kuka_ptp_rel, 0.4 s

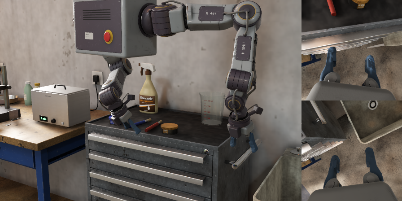R joints 103 58 -37 108 -45 16 109, 160 -468 188, 34 0 -94, 1 -100 0, 64. L joints 41 -4 38 109 -6 103 127, 86 3 166, 56 -12 -82, -21 -98 0, 72. Torso joints 779. Base. Camera -891 -1062 603, 70 68 -22, 70 -71 0

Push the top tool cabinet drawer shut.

END
